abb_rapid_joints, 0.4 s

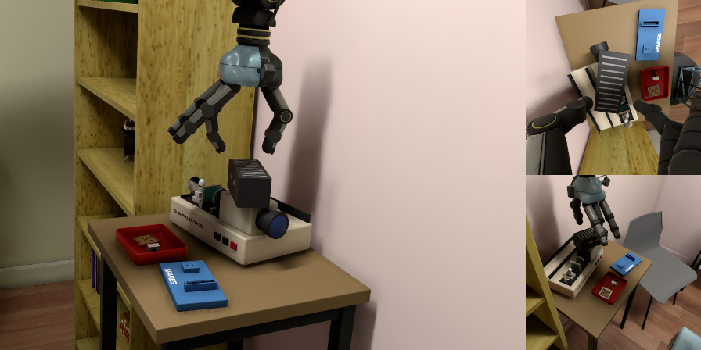R joints 77 46 77 110 -49 67 -154, 603 -242 1037, 0 0 -100, -99 13 0, 69, tips 0 -47 176, 30 125 157, 0 45 178, -30 125 156. Torso joints 486. Camera 192 -1192 1261, 42 87 -27, 91 -41 9
MoveAbsJ [77.5,45.7,76.7,109.7,-49.0,67.2,-154.4], vmax, fine, tool0;
g_MoveTo 69.3;
Set_thumb [0.0,-47.3,175.7];
Set_index [30.3,125.1,156.5];
Set_middle [0.0,45.3,177.7];
Set_ring [-30.3,125.1,156.5];
Set_torso [486.4];

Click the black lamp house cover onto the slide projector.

MoveAbsJ [77.2,45.9,74.3,107.9,-49.2,66.3,-151.4], vmax, fine, tool0;
g_MoveTo 70.1;
Set_thumb [0.0,-47.7,175.7];
Set_index [30.3,124.9,156.4];
Set_middle [0.0,45.7,177.7];
Set_ring [-30.3,124.9,156.7];
